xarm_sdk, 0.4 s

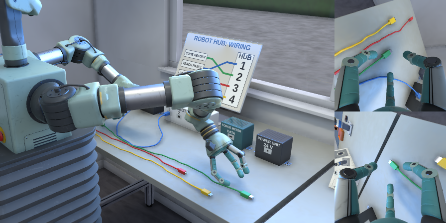R 496 -464 62, 0 -74 -67, 0 67 -74, 66, tips 0 -41 146, 35 20 147, -36 21 147. L 488 248 62, 0 74 -67, 1 67 74, 66, tips 0 41 146, 36 -21 147, -35 -21 146. Base. Camera -387 -1049 692, 65 67 -37, 72 -70 0
right.set_servo_cartesian([495.5, -463.7, 62.2, -132.1, 0.0, 179.8])
right.set_gripper_position(397)
right.move_thumb(0.0, -41.4, 146.4)
right.move_index(35.3, 20.2, 146.8)
right.move_middle(-35.9, 20.5, 146.8)
left.set_servo_cartesian([488.5, 247.5, 62.1, 131.9, -0.1, 179.6])
left.set_gripper_position(396)
left.move_thumb(0.0, 41.1, 146.4)
left.move_index(35.7, -20.6, 146.7)
left.move_middle(-35.5, -20.7, 146.4)
base.move(0.0, 0.0, 0.0)

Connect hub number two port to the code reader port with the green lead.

right.set_servo_cartesian([494.9, -465.3, 56.9, -131.9, 0.1, 179.8])
right.move_thumb(0.0, -40.9, 147.0)
right.move_index(35.6, 20.5, 146.9)
right.move_middle(-36.3, 20.5, 147.0)
left.set_servo_cartesian([488.2, 247.2, 57.2, 131.9, -0.1, 179.5])
left.set_gripper_position(399)
left.move_thumb(0.0, 41.3, 146.5)
left.move_index(35.6, -20.5, 146.3)
left.move_middle(-35.5, -20.8, 146.2)
base.move(-0.1, 0.0, 0.0)
